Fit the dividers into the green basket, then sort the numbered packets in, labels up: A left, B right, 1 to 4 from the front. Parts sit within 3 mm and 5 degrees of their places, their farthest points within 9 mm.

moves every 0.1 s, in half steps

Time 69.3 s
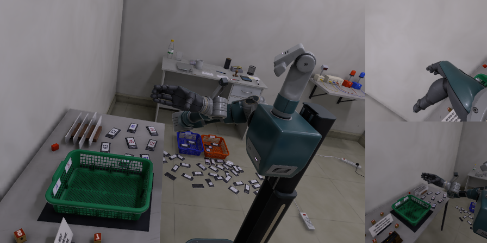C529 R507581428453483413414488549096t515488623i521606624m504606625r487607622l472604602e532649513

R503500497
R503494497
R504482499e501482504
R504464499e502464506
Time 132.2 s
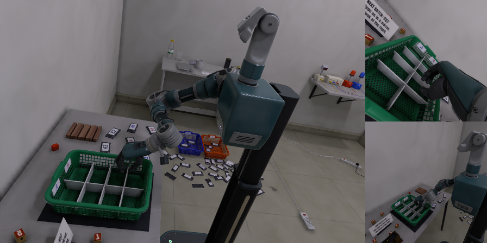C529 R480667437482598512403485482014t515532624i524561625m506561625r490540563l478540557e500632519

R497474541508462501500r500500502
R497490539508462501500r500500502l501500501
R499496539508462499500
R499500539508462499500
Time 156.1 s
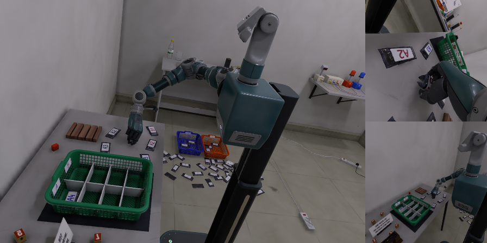C529 R472691517472595488537499407018t516524623i515568625m506545564r490543557l478541552e534602577

Rm500499503l501499502
Ri500499500r500499503
Rt500501500i500499500m500500504r500499503l500499503
Rm500500504r500499503
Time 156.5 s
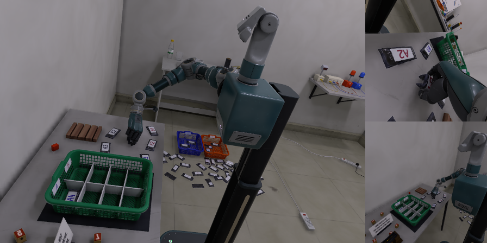C529 R472691517472595488537499407021t515522624i515571625m506544568r490541561l479540555e534602577

Rt500501500l500499502
Rt500500501i500498500m500500503r500499502l500500502
hold
Rt500501500i500498500m500500502r500500502
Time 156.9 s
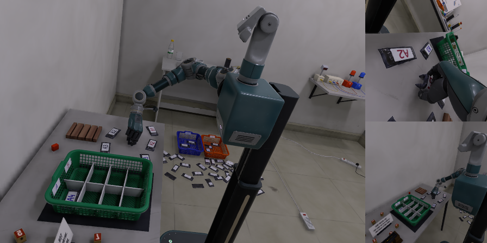C529 R472691517472595488537499407023t515520625i515572626m506544570r490540563l478540557e534602577

R504492499m500500502l501500501
R504476499
R502456498
R500432498m500500502r500500501
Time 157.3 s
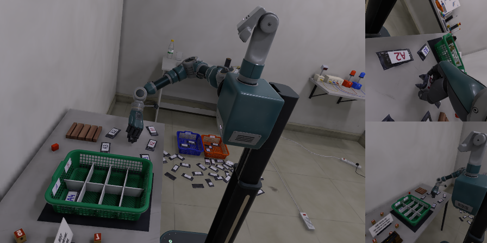C529 R472685517472595488537499407023t515520625i515573626m507543571r490541564l479540558e536601578

R499414496
R496398487500502500500
R486400468500504500500l500499501e503470506
R471422440500508500500e470478491
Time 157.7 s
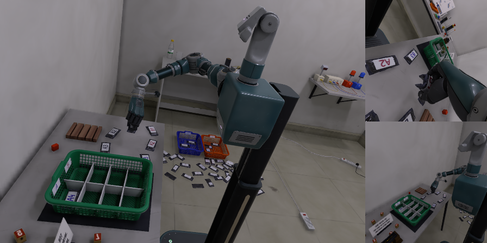C529 R470665513471595488535499406023t515520625i515573626m507543571r490541565l479539558e539595580

R459450414500510500500e448494479
R452476399500512500500e431510465
R451490395498514500500e428512460
R451498395498514500500e425512452
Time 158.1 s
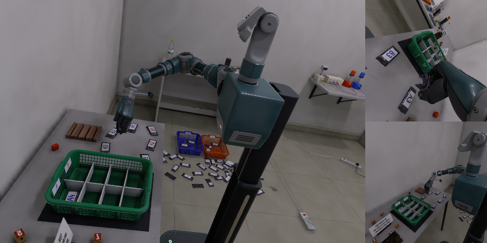C529 R460661493471595490526498404023t515520625i515573626m507543571r490541565l479539559e525595574

R451498395498514502500e424506446
R451498395498514502500
R451500395498514502500
R451498395498514500500
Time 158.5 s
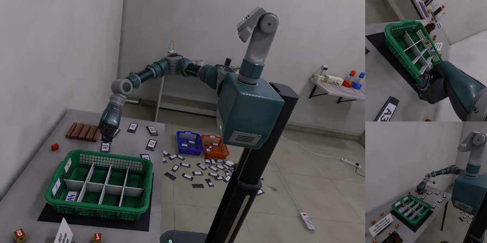C529 R449661472470595492517497401023t515520625i515573626m507543571r490541565l479539559e509596561

R451500395498514500500e432502420
R451498395498514502500e437494419
R452504399500514502500
R458522408500512502500
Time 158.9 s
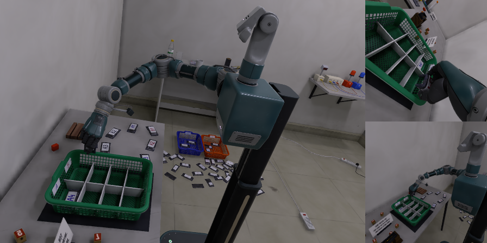C529 R439661451470595494507496400023t515520625i515573626m507543571r490541565l479539559e496596544

R467544425498510502500
R482566454
R493578481e494544465
R499578496500502500500
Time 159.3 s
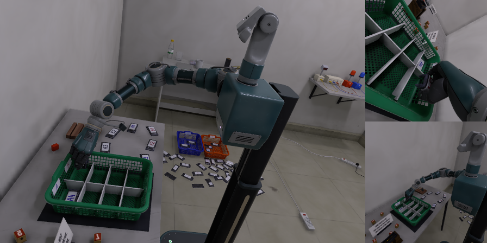C529 R435675442469595495503496400023t515520625i515573626m507543571r490541565l479539559e492603532

R504568497
R504552497
R504540497
R502534498
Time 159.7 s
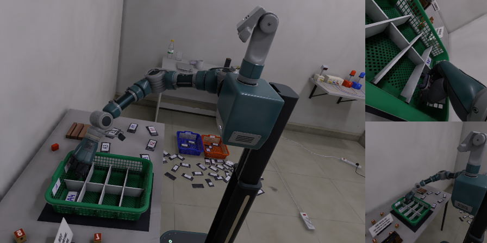C529 R435686442470595495503496400023t515520625i515573626m507543571r490541565l479539559e492610529

R504530499
R502516500
hold
hold
R502498498
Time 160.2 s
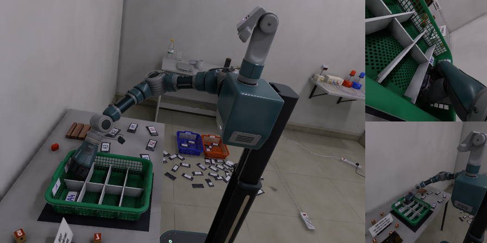C529 R435689442469595495503496400023t515520625i515573626m507543571r490541565l479539559e493613528

R500496498
hold
hold
hold
Rt499501500i500499500m500500501
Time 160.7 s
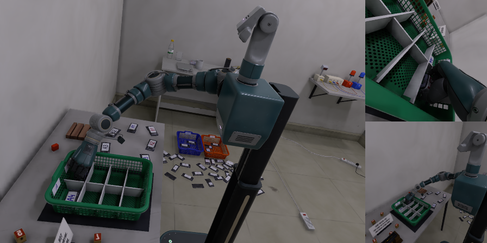C529 R434689442469595495503496400023t515520625i515573626m507543571r490541565l479539559e493613528

Rt499500500i500501500m500500501
Rt500499500m500500501
Rt500498500i500501500m500501500
Rt500498500i500501500m500500499
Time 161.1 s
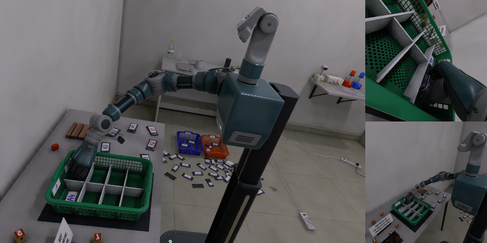C529 R434689442469595495503496400028t515517625i515576626m507544572r490541565l479539559e493613528

Rt500498500i500502500m500500499
Rt500493499i500508499m500500501
Rt501487499i501513499m500500502r500500501
Rt500481498i501519498m500500503l500500501
